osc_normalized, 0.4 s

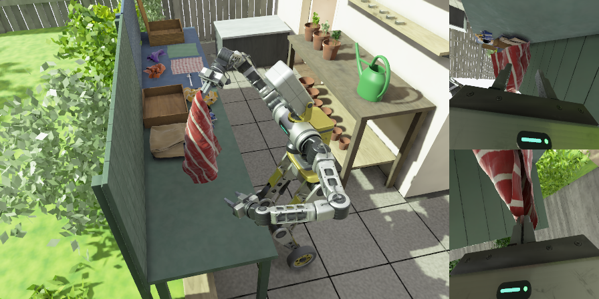R 510 -38 1375, 70 44 -57, -53 85 0, 2. L 479 253 1025, 30 -89 -35, 95 32 0, 50. Base. Camera 769 1112 2112, -22 -71 -66, -95 32 -3

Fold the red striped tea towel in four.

[0.034, 0.015, 0.006, 0.002, 0.002, -0.319, 1.00, 0.000, 0.000, 0.000, 0.000, 0.000, 0.000, 0.09, 0.000, 0.000, 0.000]
